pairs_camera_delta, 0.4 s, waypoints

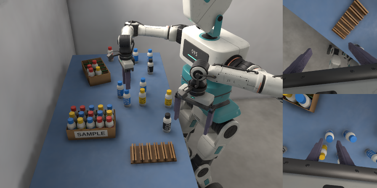R -82 -53 1363, -1 80 60, -32 -57 76, 46. L 205 123 1019, 0 80 60, -78 -38 50, 128. Base. Camera 919, 0 -80 -60

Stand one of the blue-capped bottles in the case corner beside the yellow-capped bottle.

R: position x=-3 y=+36 z=+24 rotation rx=-0.2 ry=+0.0 rz=-0.1 | L: position x=+0 y=+0 z=+0 | base forward=+0 left=+0 turn_left=+0.0
